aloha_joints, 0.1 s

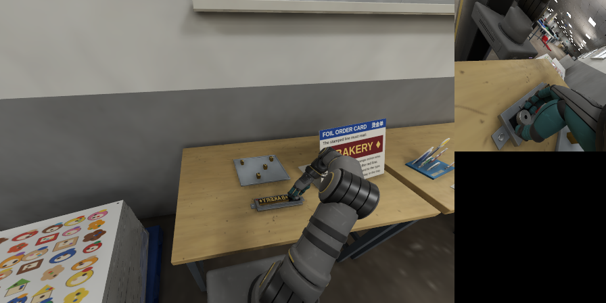R joints 55 40 15 78 12 93 -146, 370 -239 40, 1 1 -100, -21 98 0, 32, tips 13 17 104, 20 61 105, 5 61 105. Torso joints 462. Base. Camera 24 143 625, 76 -14 -63, -18 -98 0
[0.960, 0.704, 0.260, 1.369, 0.213, 1.615, -2.554, 0.40, 0.013, 0.017, 0.104, 0.020, 0.061, 0.105, 0.005, 0.061, 0.105, 0.462, 0.000, 0.000, 0.000]

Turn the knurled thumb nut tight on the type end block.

[0.945, 0.717, 0.264, 1.349, 0.181, 1.637, -2.577, 0.40, 0.013, 0.017, 0.104, 0.020, 0.061, 0.105, 0.005, 0.061, 0.105, 0.462, 0.000, 0.000, 0.000]
